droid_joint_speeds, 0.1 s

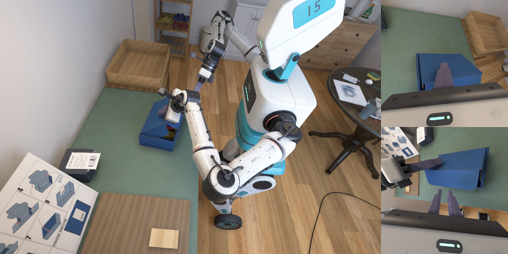R joints 115 38 -94 129 91 -58 107, 384 5 206, 32 48 -82, -9 -84 -53, 20. L joints 91 46 -81 117 76 -63 76, 508 58 173, 45 -45 -77, -10 -89 45, 0. Torso joints 344. Base. Camera 398 709 826, -3 -67 -74, -99 -8 11

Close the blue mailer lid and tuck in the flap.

[-0.24, 0.00, -0.16, -0.05, -0.31, 0.13, -0.04, 0.85, 0.00, -0.01, 0.00, -0.01, 0.01, 0.00, -0.01, 1.00, -0.002, 0.000, 0.000, 0.00]
